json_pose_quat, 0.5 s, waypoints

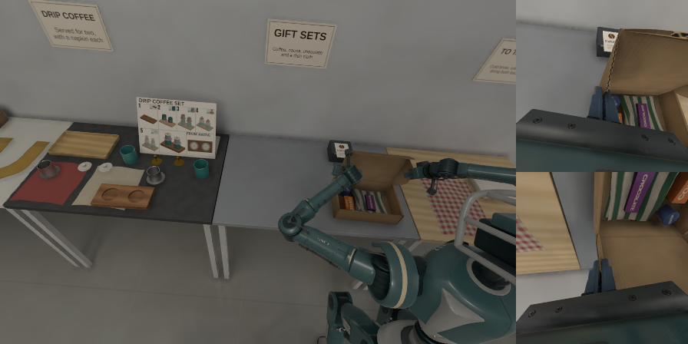R 561 -64 198, 54 15 -83, -26 96 0, 2. L 554 237 199, 72 -15 -67, -20 -98 0, 2. Base. Camera -259 616 1058, 66 0 -75, 7 -100 5
{"right": {"position": [0.561, -0.064, 0.198], "rotation": [0.288, -0.127, 0.948, 0.040], "gripper": 0.002}, "left": {"position": [0.554, 0.237, 0.199], "rotation": [0.039, 0.910, -0.093, 0.402], "gripper": 0.002}, "base": [0.000, 0.000, 0.000]}

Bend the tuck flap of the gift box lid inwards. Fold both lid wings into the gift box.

{"right": {"position": [0.552, -0.045, 0.192], "rotation": [0.310, 0.037, 0.950, -0.007], "gripper": 0.000}, "left": {"position": [0.547, 0.218, 0.194], "rotation": [-0.029, 0.902, 0.065, 0.425], "gripper": 0.001}}
